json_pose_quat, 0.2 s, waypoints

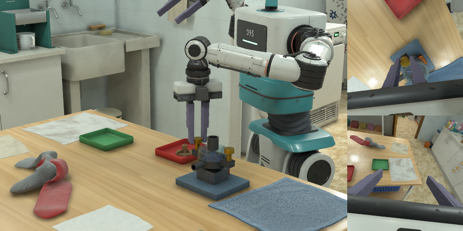R 300 -362 394, 84 7 -54, 14 -98 10, 128. L 481 299 131, 0 0 -100, -99 10 0, 27. Base. Camera 1131 1721 668, -36 -89 -29, -93 38 -1
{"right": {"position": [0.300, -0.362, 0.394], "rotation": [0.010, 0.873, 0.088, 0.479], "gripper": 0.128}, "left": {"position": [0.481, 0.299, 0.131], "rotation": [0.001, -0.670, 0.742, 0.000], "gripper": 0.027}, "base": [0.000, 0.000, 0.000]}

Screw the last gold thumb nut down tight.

{"right": {"position": [0.300, -0.362, 0.395]}, "left": {"position": [0.480, 0.300, 0.131], "rotation": [0.001, -0.474, 0.880, -0.001], "gripper": 0.019}}
